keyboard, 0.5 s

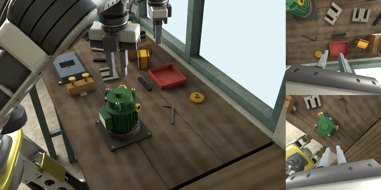R -75 402 633, 0 100 0, 98 0 -20, 20. L 36 463 937, 0 100 0, -12 0 99, 34. Base. Camera 679, -2 60 80, 100 3 0

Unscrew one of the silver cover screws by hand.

R> a10 f24 w36 e52
